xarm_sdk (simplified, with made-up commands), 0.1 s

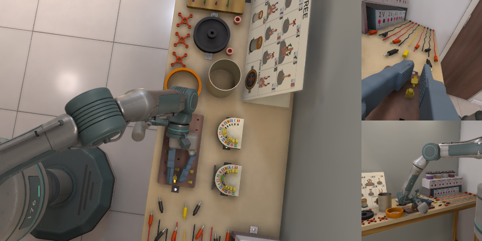R 553 117 41, 1 -95 -30, -100 -3 5, 17. Base. Camera 559 135 1301, 0 13 -99, 99 13 1
arm.set_servo_cartesian([552.9, 117.3, 41.2, 170.0, -72.3, -78.9])
arm.set_gripper_position(157)
base.move(0.0, 0.0, 0.0)

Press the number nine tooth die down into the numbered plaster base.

arm.set_servo_cartesian([553.8, 117.3, 35.9, 170.0, -72.3, -78.8])
base.move(0.0, -0.2, 0.0)
